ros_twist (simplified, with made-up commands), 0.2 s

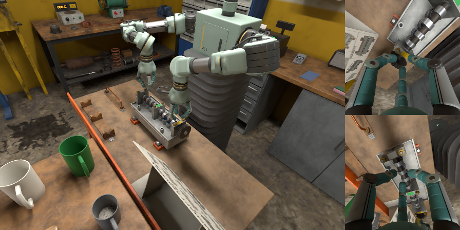R 406 -152 219, 0 0 -100, -62 79 0, 28, tips 0 -22 147, 19 11 147, -19 11 147. L 429 133 218, -1 0 -100, -37 -93 0, 28, tips 0 22 147, 19 -11 147, -19 -11 147. Base. Camera 885 609 780, -50 -57 -65, -77 63 5

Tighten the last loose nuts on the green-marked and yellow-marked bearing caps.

right_twist: {linear: {x: 0.023, y: 0.063, z: -0.001}, angular: {x: 0.00, y: 0.00, z: 1.96}}
right_gripper: {position: 0.028}
right_thumb: {thumb_x: 0.000, thumb_y: 0.000, thumb_z: 0.000}
right_index: {index_x: 0.000, index_y: 0.000, index_z: 0.000}
right_middle: {middle_x: 0.000, middle_y: 0.000, middle_z: 0.000}
left_twist: {linear: {x: -0.023, y: -0.001, z: 0.008}, angular: {x: 0.01, y: -0.04, z: 1.99}}
left_gripper: {position: 0.028}
left_thumb: {thumb_x: 0.000, thumb_y: 0.000, thumb_z: 0.000}
left_index: {index_x: 0.000, index_y: 0.000, index_z: 0.000}
left_middle: {middle_x: 0.000, middle_y: 0.000, middle_z: 0.000}
cmd_vel: {linear: {x: 0.000, y: 0.000}, angular: {z: 0.00}}
